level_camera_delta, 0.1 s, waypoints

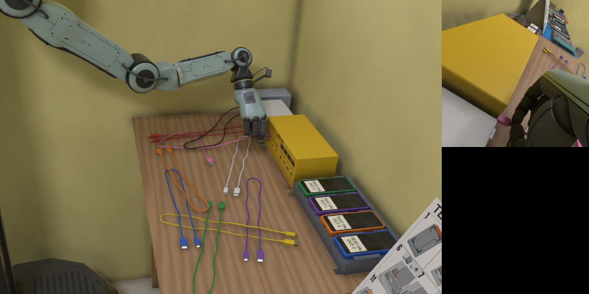R 158 791 1478, 11 99 3, 22 0 -98, 0, tips 21 47 129, 25 64 130, 8 53 82, -13 50 71. Base. Camera 830, 2 49 87, 100 -5 0

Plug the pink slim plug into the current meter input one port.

R501499501500500500505t501493501i498510500m500500505r500499508 B500500500
